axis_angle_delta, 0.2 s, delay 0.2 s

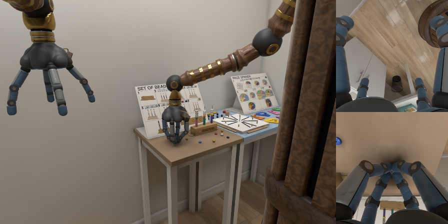R 545 100 818, 0 1 -100, 64 77 0, 8, tips 0 -14 178, 13 0 178, 0 14 178, -14 0 178. L 419 572 1090, 0 0 -100, 26 -97 0, 195, tips 0 110 179, 110 0 179, 0 -110 179, -110 0 179. Base. Camera -261 470 1225, 89 -37 -28, -39 -92 -2

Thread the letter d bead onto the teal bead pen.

right position: 0.0 0.0 1.9; rotation: -0.85 -0.31 0.43 0.1; gripper: 0.0; thumb: 0.0 0.4 -0.2; index: -0.7 0.0 -0.4; middle: 0.0 -0.7 -0.4; ring: 0.7 0.0 -0.4
left position: 0.0 0.0 0.0
base: 0.0 0.0 0.0
